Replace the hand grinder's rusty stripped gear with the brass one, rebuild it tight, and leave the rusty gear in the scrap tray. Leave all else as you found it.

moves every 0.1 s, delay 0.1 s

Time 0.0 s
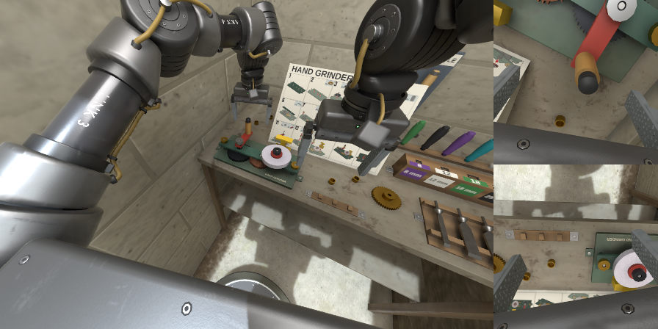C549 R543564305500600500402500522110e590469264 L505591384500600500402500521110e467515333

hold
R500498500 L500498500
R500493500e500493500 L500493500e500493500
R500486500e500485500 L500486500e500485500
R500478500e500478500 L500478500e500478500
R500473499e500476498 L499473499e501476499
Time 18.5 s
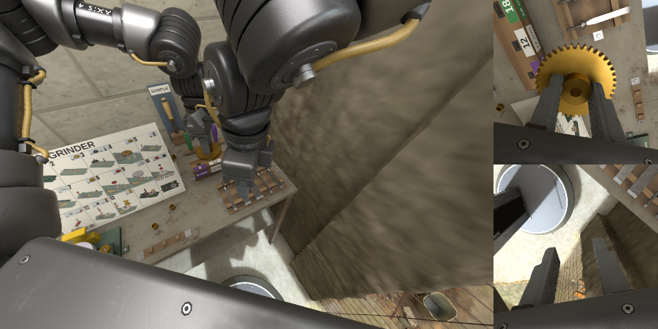C549 R500573299500600500521500598036e558479284 L469593348499600500495500400028e413506330

R499500498500499500500 B526503581
R500500498 B523503573
B519502558
B514502541
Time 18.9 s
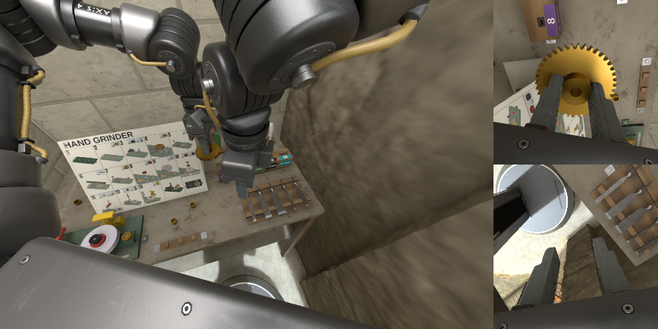C549 R500574299500600500521500598036e559479283 L469594348499600500495500400028e414506329

L502498499 B507502521
R503499498 L503497499 B502501510
R503499497501501500500 L504497498 B500501510
B500501520
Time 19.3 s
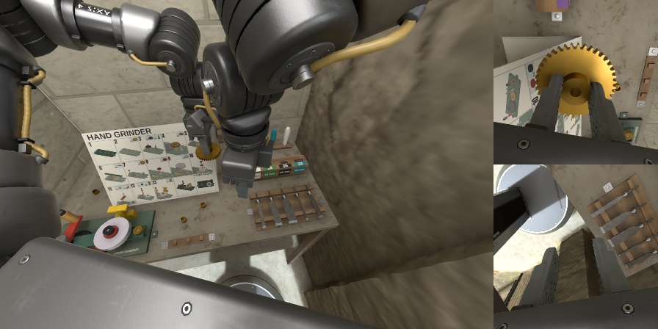C549 R500574299500600499521500598036e559479283 L470594348499600500495500400028e414506329

R499499499500500500500 L499498499 B500501532
R497500501 B499501543
L496499500 B499501553
B499501560
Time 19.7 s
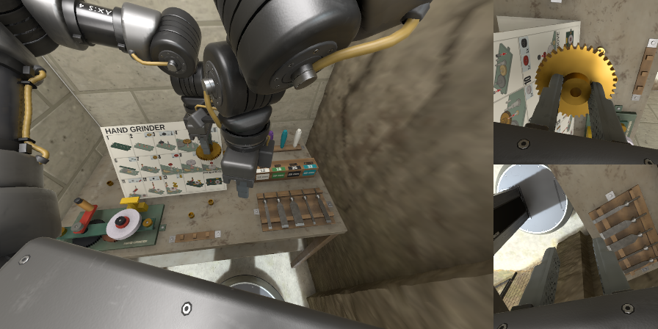C549 R500573299500600500521500598036e559479283 L469593348499600500495500400028e413506329

B499501567
B499501573
R500500499 L500498499 B499501578
B499501580
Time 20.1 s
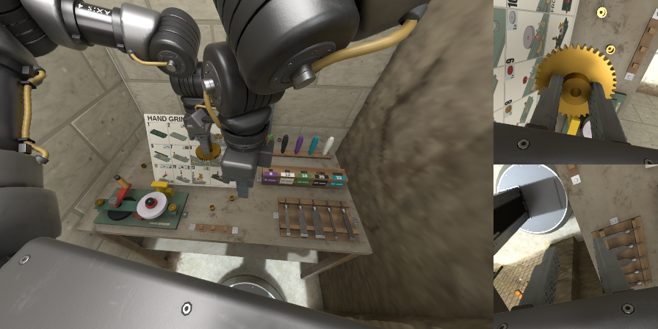C549 R500573299500600500521500598036e559479284 L469594348499600500495500400028e413506330

B498501583
B498501584
R500499498 B498501583
B499501579
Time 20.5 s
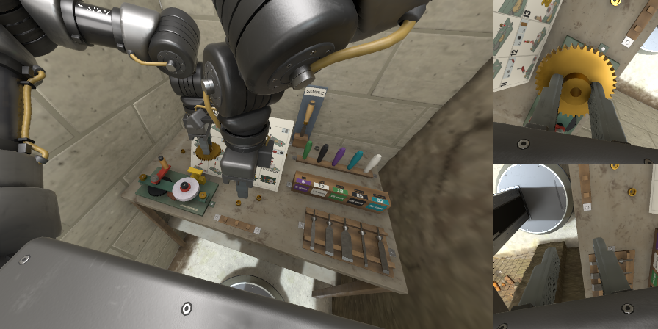C549 R500574299500600500521500598036e559479283 L469594348499600500495500400028e414506329

B499501576
B498501572
B498501565
B499501557
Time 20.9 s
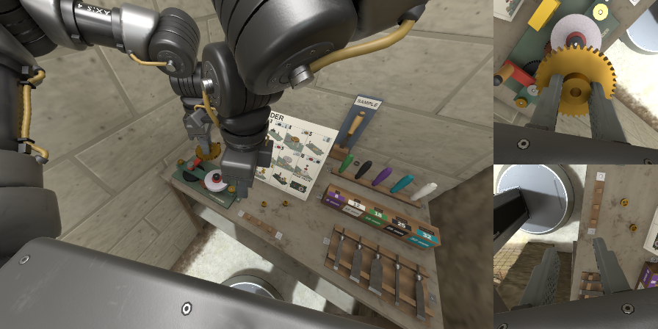C549 R500574299500600500521500598036e559479283 L469594348499600500495500400028e414506329

B499501550
R502500499 B499501540
L502498500 B499501530
L502498500 B499501519
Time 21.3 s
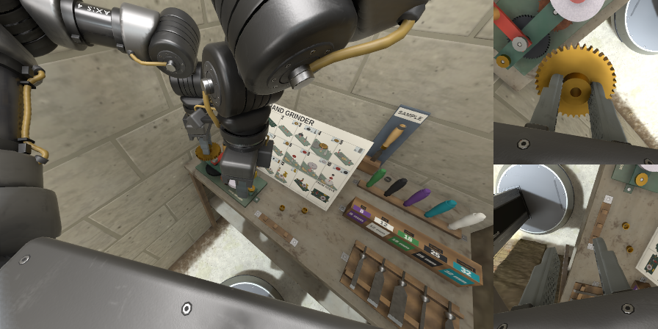C549 R500574299500600500521500598036e559479284 L469594348499600500495500400028e414506330

B499501509
R502499499 L503498499
hold
hold
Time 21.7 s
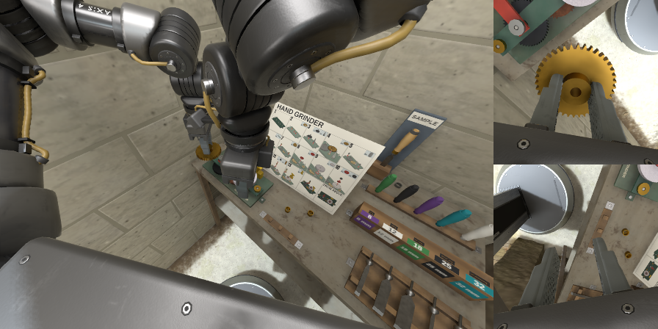C549 R500573299500600500521500598036e559479284 L470594348499600500495500400028e414506330

L500499500
hold
hold
hold
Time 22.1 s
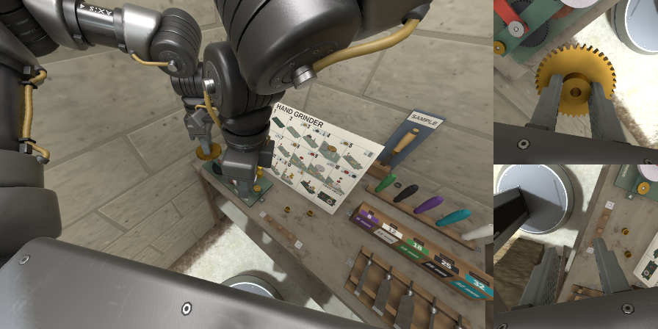C549 R500573299500600500521500598036e559479284 L470594348499600500495500400028e414506330

hold
R502506504500503500500 L501500506501500500500 B500500500
R504515510500507500500 L501502515502500499500
R506529521500514500500 L502507529505500499500
R509540530500519500500 L503510542507500498500
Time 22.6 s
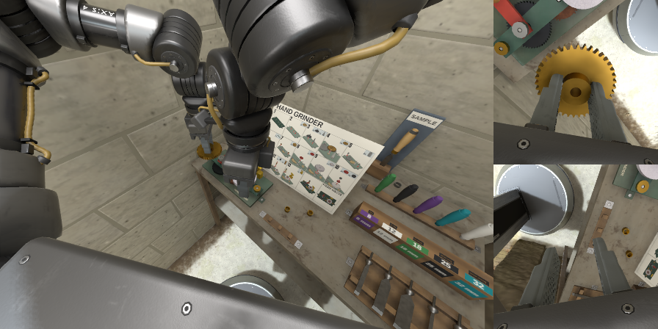C549 R501576301500600500525500597036e559481286 L470594351500600501495501400028e415507331

R511548536500523500500 L503514551507500498500
R512550538500524500500 L503517555506500498500
R512552537501525500500 L503521553
R511552537501525500500e498540527 L503524551501501500500
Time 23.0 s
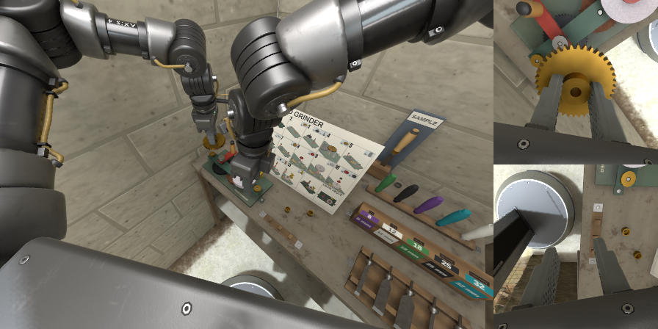C549 R505593314500600499552501586036e559494297 L471600369502600509495509401028e418512334

R511551537501525500500 L503527548498501500500
R511550537501525500500 L503530546496500501500
R512550536501524500500 L502530543495500502500
R511546534501522500500 L502528538495500502500
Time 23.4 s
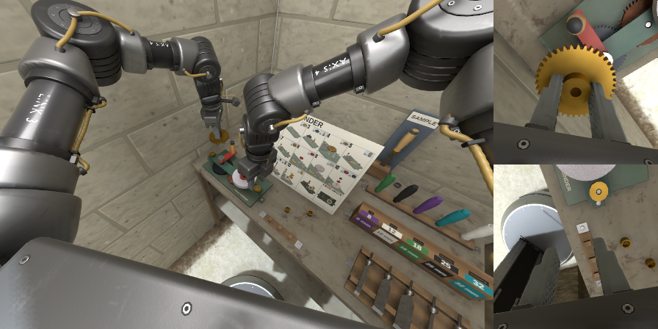C549 R509614329500600499578500563036e558511308 L472611388502600507494507400028e430523340

R509536527501517500500e504541514 L502521528496500501500
R505523517501512500500e504530509 L502513517498500501500
R502510507 L501504508
R500502501501502500500 L500498502500501500500
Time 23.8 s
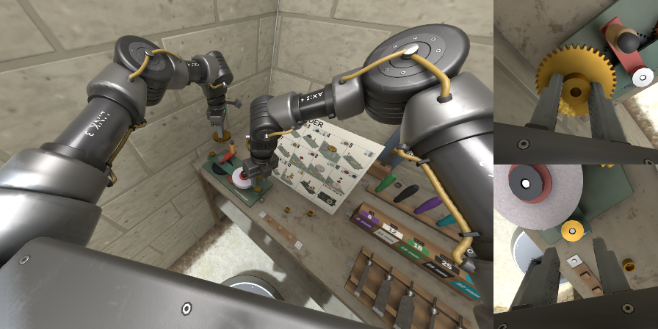C549 R513629339500600499591500542036e559526313 L472621400500600500494500400028e448535342

hold
L499498499500500500500
hold
L500503500
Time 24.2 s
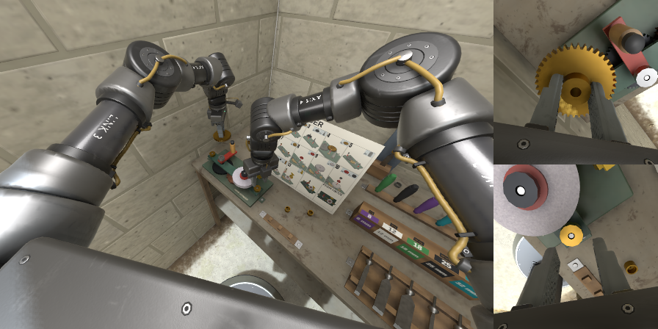C549 R513630340500600500591500541036e559527314 L473621401500600500494500400028e450536343

L499511499e500513502
L498523499e499523504
L497534499
L498540500
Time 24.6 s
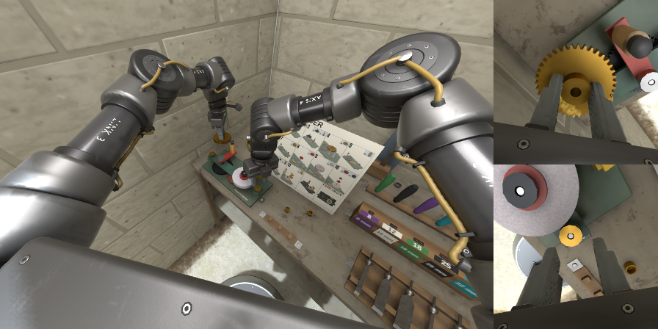C549 R513630340500600500591500541036e559527314 L472626401500600500494500400028e450541344

L500541500
L501536499
L500528499
L500517499
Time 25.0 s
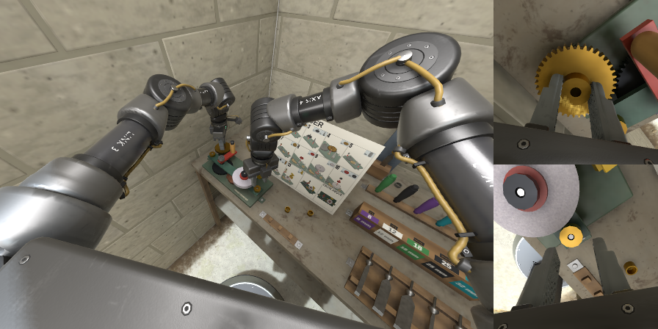C549 R513630340500600500591500541036e559527313 L472643401500600500494500400028e452553344

R500499499 L500509499
L500503499
hold
L501499500500499500518
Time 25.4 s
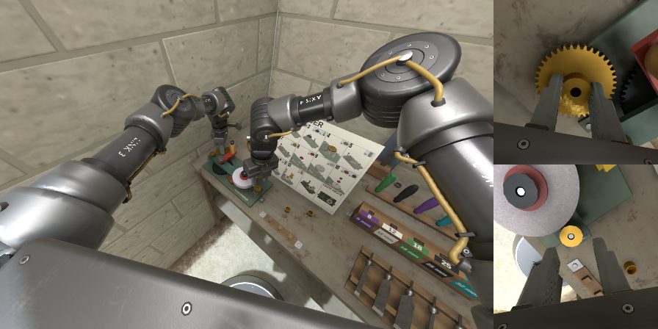C549 R513630340500600500591500541036e559527314 L472648401500600500494500400028e453557343

hold
L500499499
hold
hold
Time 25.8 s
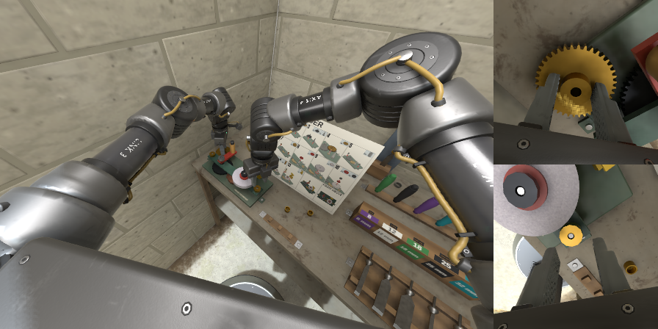C549 R513630340500600500591500541036e559527314 L472648401500600500495500400042e453557343

L500500500
hold
hold
hold
L500494500
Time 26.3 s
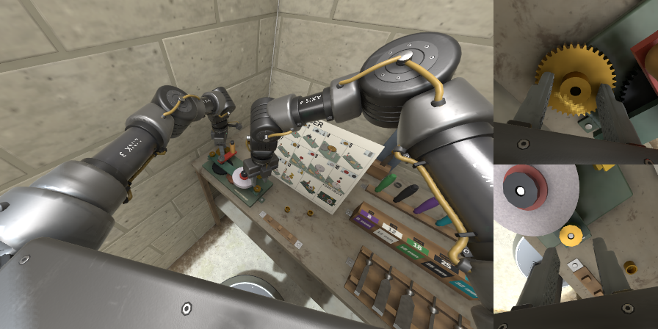C549 R513630340500600500591500541036e559527314 L472648401500600500495500400046e453557344

L500487499
L499475499500501500500
L497468496500503500490
L492467490500507500500
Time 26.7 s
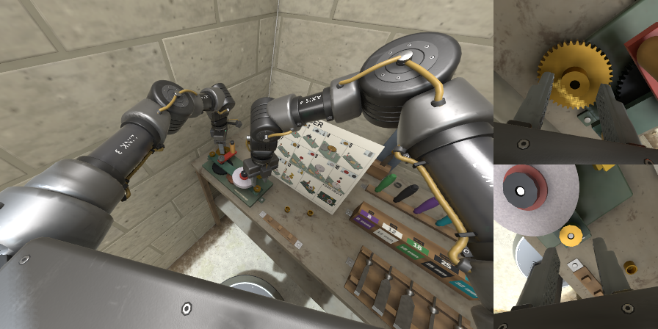C549 R513630340500600500591500541036e559527314 L471644401500600500494500400046e451553344

L485473482500512500500
L480481475500517500500
L477488472500519500500
L481493477499516500500
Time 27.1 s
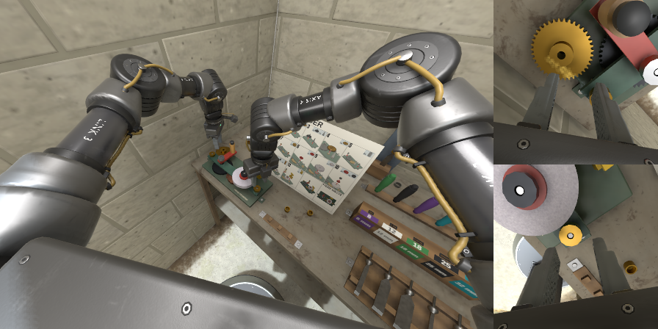C549 R513630340500600500591500541036e559527314 L466632395500600501480501402036e437540344

L488496484499510500500
L496498493499505500500
L499500497
hold
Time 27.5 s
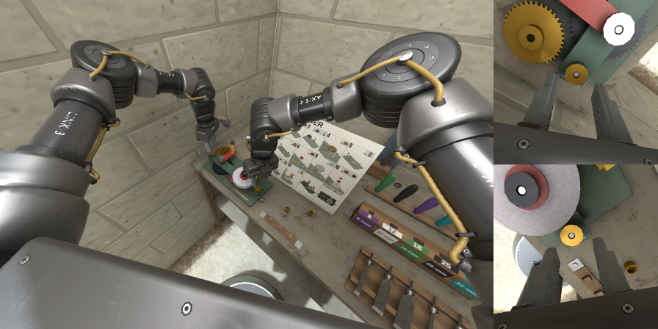C549 R513630340500600500591500541036e559527314 L461630388500600500464500407036e427535343

hold
hold
R499507499500500500497 L499506500500499500497
R498514498 L499513500
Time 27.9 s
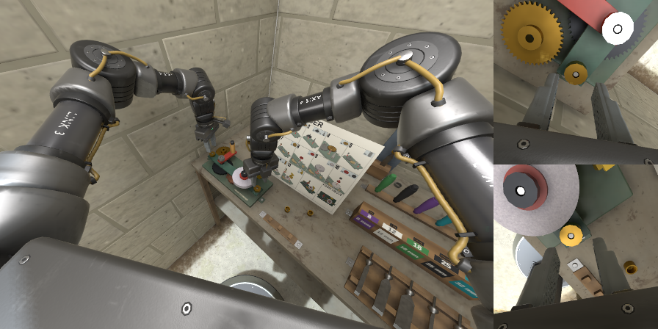C549 R513630340500600500591500541036e559527314 L461631388500600500464500407036e427535343

R498521497500499500500 L498520500
R498522497e500520504 L498521500500499500500
R498519498e502521504 L498518500
R499514499e502517503 L500513500
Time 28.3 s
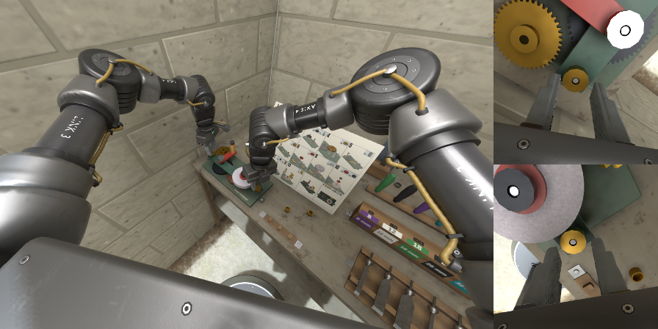C549 R512637339500600500591500541033e558533315 L460637388500600500465500406033e427540344

R500508500e502510502 L501508500
R500505499 L500505499
R500502499 L500502500
hold
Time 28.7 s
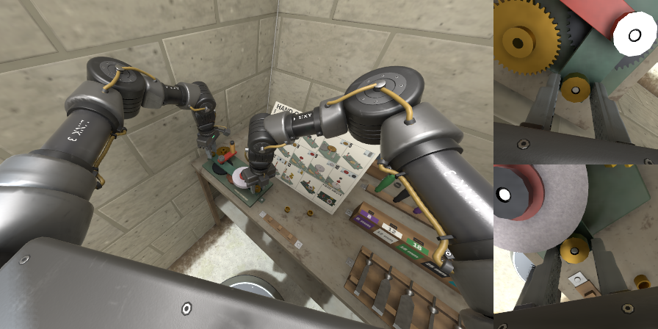C549 R512641339500600500591500541033e559538316 L460641388500600500465500406033e427543344

R500500500
R500500500500500500467 L500499500500500500467
hold
hold
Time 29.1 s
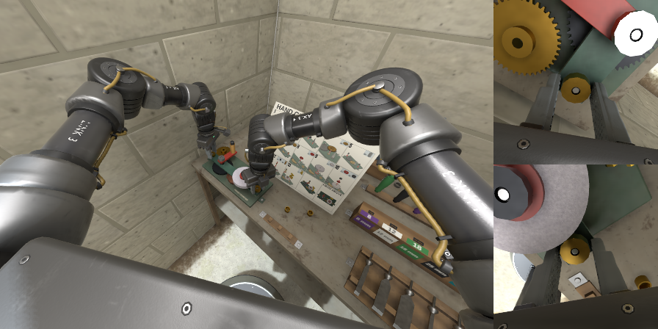C549 R512641339500600500591500541033e559538316 L460642388500600500465500406029e427543344

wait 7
L500499499
hold
hold
R500500500500484501500 L500499499500479500500
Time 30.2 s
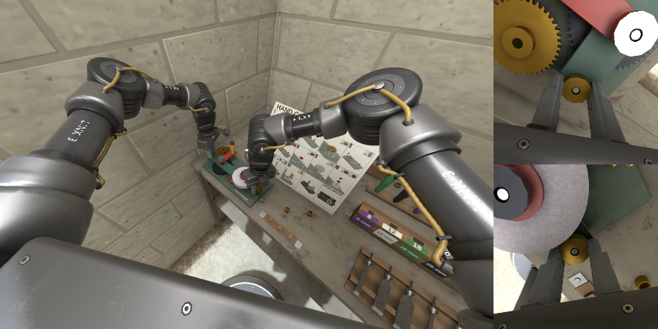C549 R512642339500600500591500541026e558538316 L460642388500600500465500406026e427543344

R501499501500468501500e502500500 L500499499500458500500
R501499501500458500500 L500499499500444500500
R501499501500458500500e502501500 L500499500500443500500
R501499501500458500500 L500499500500444500500
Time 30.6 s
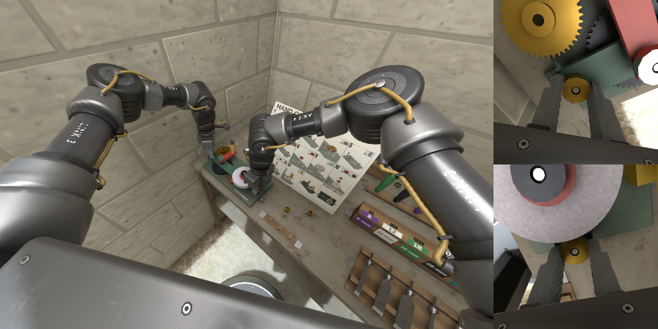C549 R512641339500600500567500575026e558538316 L460641388500600500520500402026e426545344

R501499502500459500500e503504501 L500499500500444500500
R501499502500459500500 L500499500500444500500
R500499502500460501500e500500500 L500499500500447500500e499504501
R500499501500472500500e501501500 L500499500500463500500
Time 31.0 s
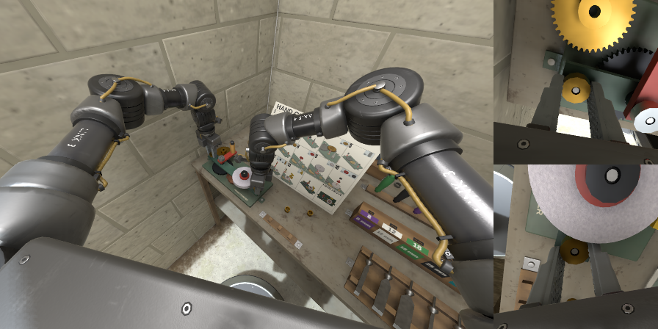C549 R512642340500600500516500599026e559538316 L460642388500600500582500443026e424550344

R500499501500489500510 L499499500500485500510
R500499500500516500507 L499499500500515500507
R500499499500540500500 L499499500500540500500
R499499498500554500500 L501499499500554500500
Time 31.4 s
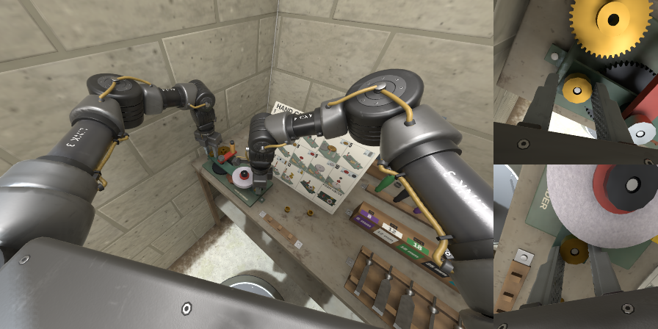C549 R512641340500600500513500599033e559539316 L460641388500600500586500450036e424550344

R499500497500557500500 L501500500500557500500
R499500498500556500500 L501500500500557500500
R499501498500556500500 L500499500500556500500
R499500498500556500500e504510501 L500499499500556500500
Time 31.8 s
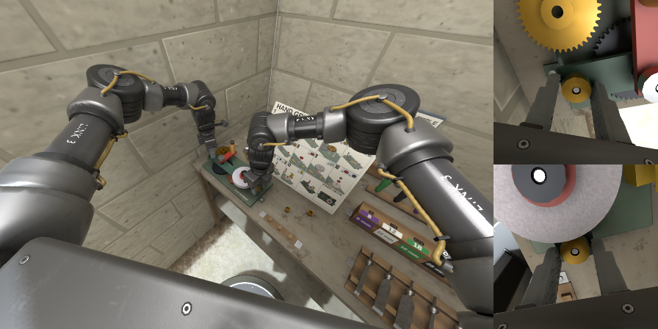C549 R512641339500600500579500562033e562545317 L460641388500600500527500404033e426546344

R499500499500553500500e501503500 L500499499500552500500e500494500
R499500499500537500500 L500500499500537500500
R499500500500515500467 L500500500500515500467
R500500500500484500500 L500500500500485500500
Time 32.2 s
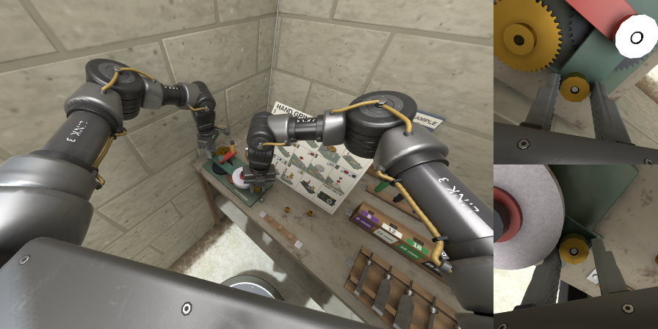C549 R512641339500600500600500506033e563548317 L460641388500600500467500405033e426543344

R502500501500460500500 L500500500500460500500
R502500500500446500500 L500500499500446500500
R502500501500444500500 L500500499500444500500
R502500501500444500500 L500500499500443500500
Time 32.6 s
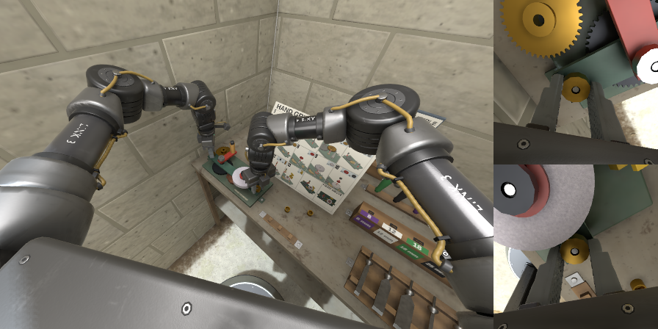C549 R512641339500600500583500556027e562545317 L460641388500600500519500402027e426546344

R502500501500444500500 L500500500500444500500
R502500502500444500500 L500500500500444500500e498506501
R501500502500447500500e495491499 L500500500500447500500e499501500
R501500501500463500500 L500500500500463500500
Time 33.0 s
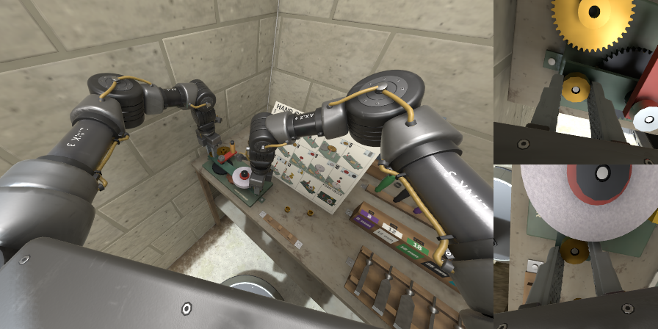C549 R512641340500600500522500598027e560539316 L460641388500600500582500442027e425550344

R501500500500485500510 L500500500500485500510
R501500499500516500506 L500500500500515500507
R500500498500540500500 L500500500500540500500
R500500498500553500500 L501500500500553500500
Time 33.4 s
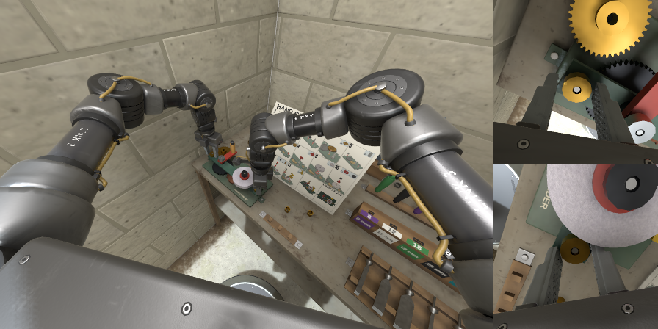C549 R513641340500600500514500599037e560539316 L460641388500600500586500449036e425550344

R499500498500556500500 L501499500500556500500
R499499499500557500500 L500500500500556500500
R498500498500557500500 L500499500500557500500
R498500499500556499500 L499500499500556500500
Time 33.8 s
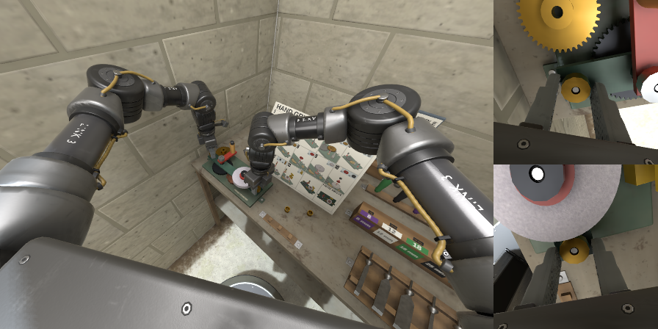C549 R512641339500600500579500562033e563545317 L460641388500600500527500404033e426546344

R498500499500553499500e499505500 L500499500500553500500e501494500
R498500499500536500500 L500500499500537500500
R499499500500515500467 L500500500500515500467
R500500500500484500500 L500500500500484500500
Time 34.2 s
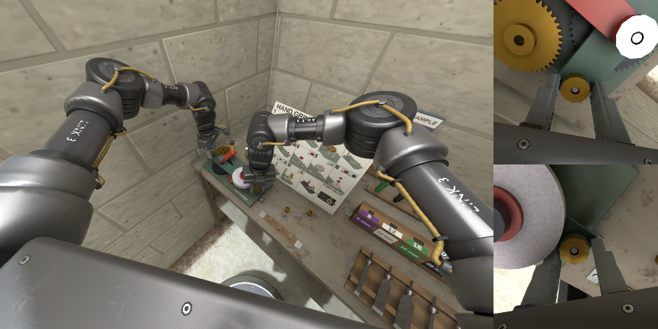C549 R511641339500600500600500507033e563548317 L460641388500600500467500406033e427543344

R502500500500459500500 L500499500500459500500
R502500501500446500500e496483499 L500500500500446500500
R502500501500442500500 L500500499500442500500
R502500501500442500500 L500500499500442499500
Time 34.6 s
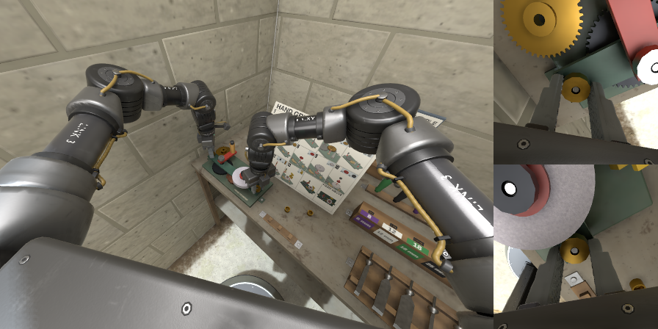C549 R512641339500600500583500556027e562545317 L460641388500600500520500402027e426546344

R502500502500442500500 L500500500500442499500
R501500502500443500500 L500500500500443500500e498507501
R501500502500447500500e497493499 L500500500500446500500e500502500
R501500501500464500500 L500500500500464500500
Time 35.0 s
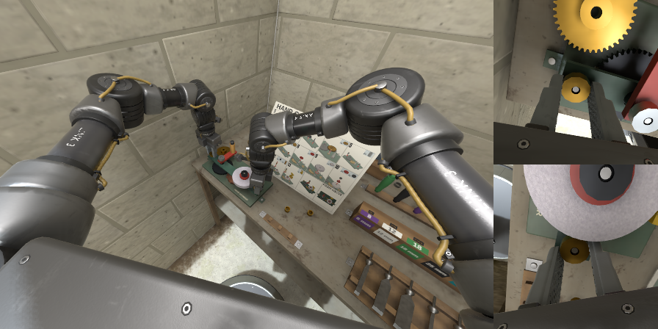C549 R512641340500600500518500598027e559538316 L460641388500600500584500445027e424550344

hold
hold
hold
R500500499500521500510 L499500500500521500510
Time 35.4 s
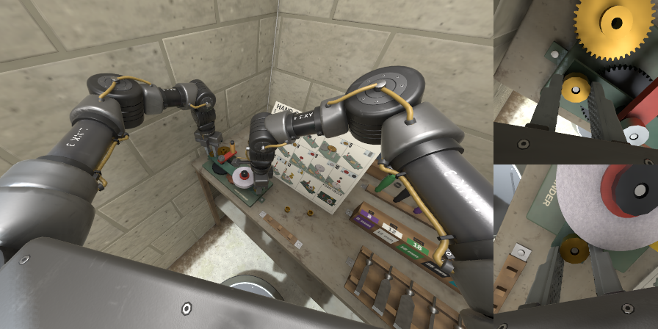C549 R513641340500600500496500600027e559538316 L460641388500600500594500465027e424550344

R500500498500543500505 L499500500500542500506
R500500498500555500500 L500500500500555500500
R499500499500556500500 L501499499500557500500
R498500499501556500500 L501500499500556500500
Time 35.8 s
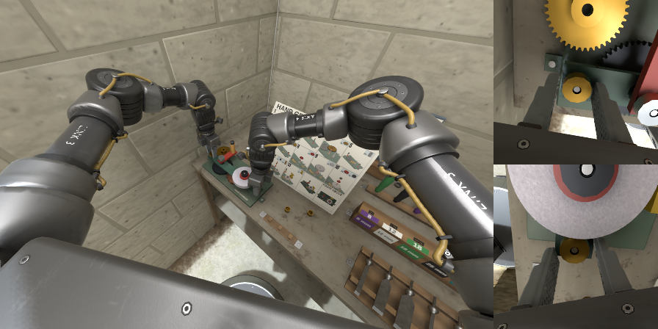C549 R513641339500600500550500587037e561542316 L460641388500600500561500421033e425548344

R498500498500556500500 L500500500500556500500
R498500499500556500500e503510501 L500500500500556500500
R498500500500553500500e499503500 L501499500500552500500e503493500
R499500500500537500500 L501500499500537500500
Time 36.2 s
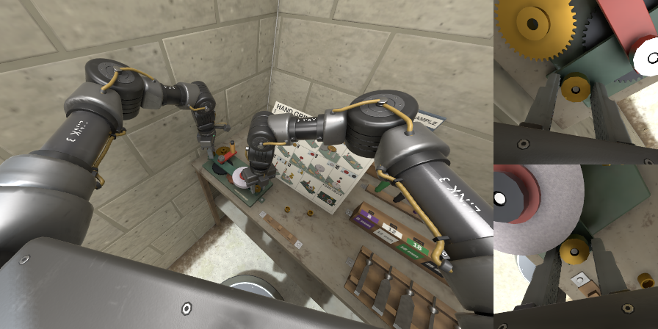C549 R512641339500600500596500528032e563548317 L460641388500600500489500401033e426543344

R500500499500515500467 L500500499500515500467
R501500500500484500500 L500500500500485500500
R502500500500460499500 L500500500500460500500
R502500500500447500500 L500500500500446500500
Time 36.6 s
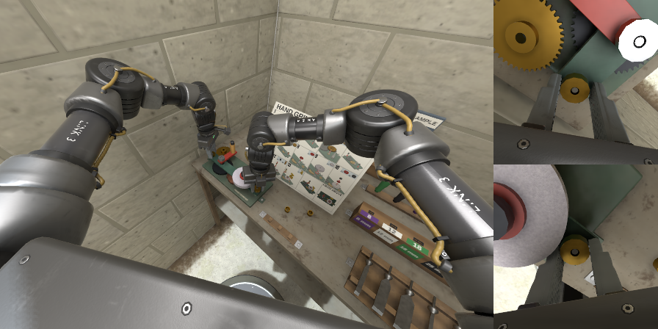C549 R512641339500600500598500521028e563547317 L460641388500600501482501402029e427543344

R502500501500444500500 L499500499500444500500
R502500501500443500500 L499500499500443500500
R502500502500443500500e492483498 L500500499500443500500
R502500502501444500500 L500500499500444500500
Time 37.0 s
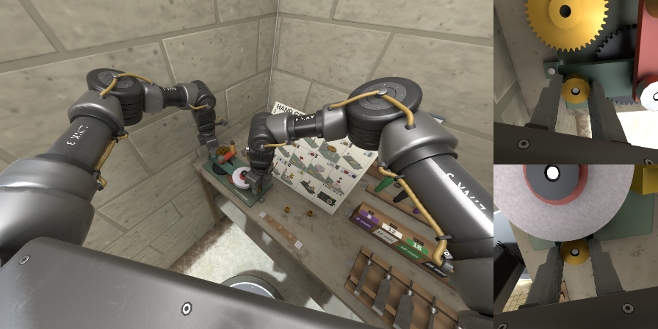C549 R512641340500600500556500583028e561542317 L460641388500600501555501416028e425548344

R502500502501447500500e496492499 L500500499500447500500e498504499
R502500502500463500500 L500500499500462500500
R501500501500485500510 L500500499500485500510
R501500500500516500505 L500500499499516500505
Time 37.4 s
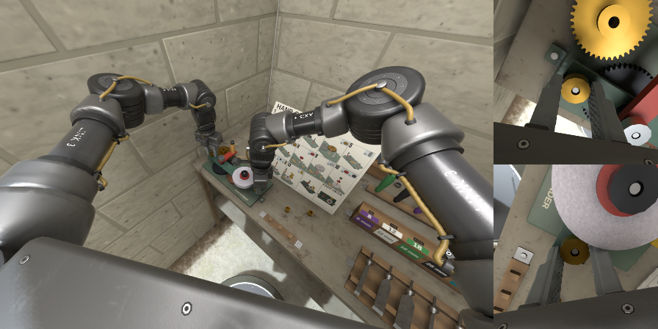C549 R512641340500600500499500600028e559538316 L460641388500600501593501463028e425550344

R501500499500540500500 L500500499499540500500
R500500498500553500500 L501499500500553500500
R500499499500556499500 L501499500500556500500
R498499498500556499500 L500500499500556500500
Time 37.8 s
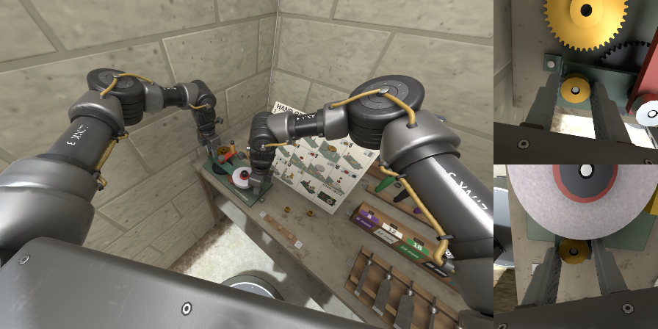C549 R512641340499600500549501587033e561541316 L460641388500600500561500421033e425548344

R498500498500556500500 L499500499500556500500
R498500499501556500500 L499500499500556500500
R498500499500553500500e500504500 L500499500500553500500
R498500499500537500500 L501499500500537500500
